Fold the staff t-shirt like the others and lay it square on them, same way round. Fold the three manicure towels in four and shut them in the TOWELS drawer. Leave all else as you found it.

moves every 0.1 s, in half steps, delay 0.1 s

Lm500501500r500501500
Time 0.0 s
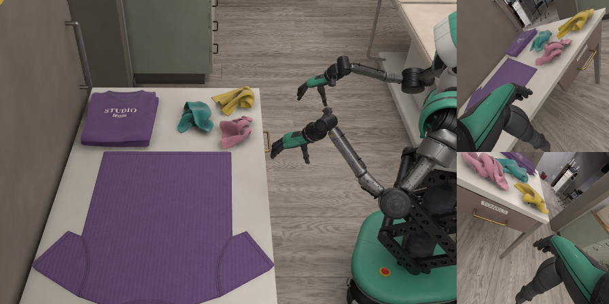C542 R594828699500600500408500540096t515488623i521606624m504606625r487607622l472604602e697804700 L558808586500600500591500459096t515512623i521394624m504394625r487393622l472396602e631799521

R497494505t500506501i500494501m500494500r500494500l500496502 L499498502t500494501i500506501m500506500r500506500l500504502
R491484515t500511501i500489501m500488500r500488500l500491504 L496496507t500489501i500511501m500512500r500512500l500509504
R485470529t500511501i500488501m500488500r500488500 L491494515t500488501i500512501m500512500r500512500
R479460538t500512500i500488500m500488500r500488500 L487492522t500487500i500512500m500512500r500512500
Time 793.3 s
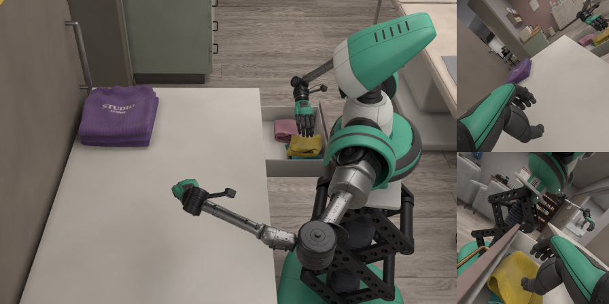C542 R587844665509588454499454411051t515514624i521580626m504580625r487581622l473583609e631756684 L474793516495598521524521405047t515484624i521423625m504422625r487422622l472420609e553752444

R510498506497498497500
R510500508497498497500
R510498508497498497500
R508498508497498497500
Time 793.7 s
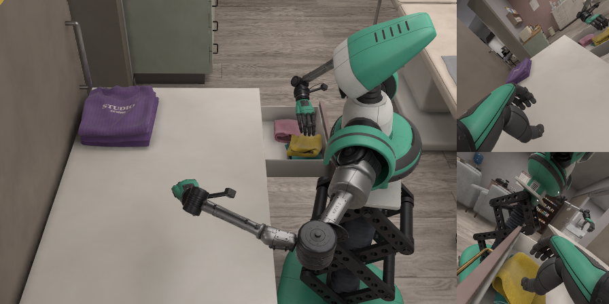C542 R589844667511587452499452412051t515514624i521580626m504580625r487581622l473583609e630757684 L474793516495598521524521405047t515484624i521423625m504422625r487422622l472420609e553752444

R508498508
R508500506499498496500
R510498506497498497500
R510498506497498497500
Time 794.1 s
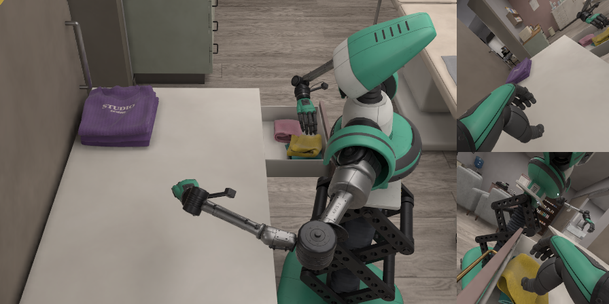C542 R591844668514586451499450413051t515514624i521580626m504580625r487581622l473583609e630758684 L474793516495598521524521405047t515484624i521423625m504422625r487422622l472420609e553752444

R508500506497498497500
R508500506497498495500
R510500506497498495500
R512500505497498497500
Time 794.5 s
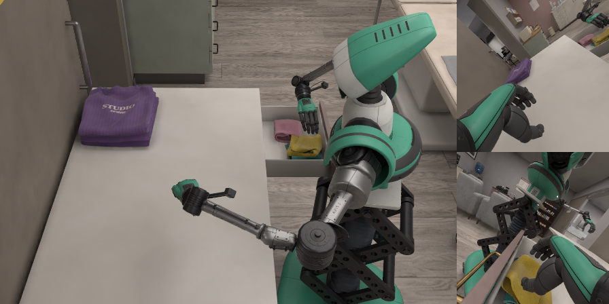C542 R593843670517584449499448415051t515514624i521580626m504580625r487581622l473583609e629760684 L474793516495598521524521405047t515484624i521423625m504422625r487422622l472420609e553752444

R510502506497498497500
R509506504497498497500
R507508502
R506508500500498498500
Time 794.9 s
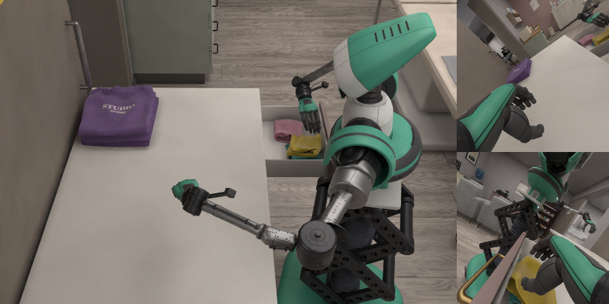C542 R595844671520582447499446416051t515514624i521580626m504580625r487581622l473583609e629761683 L474793516495598521524521405047t515484624i521423625m504422625r487422622l472420609e553752444

R506508500500498498500
R506510500498498499500
R506510500498498499500
R504510501
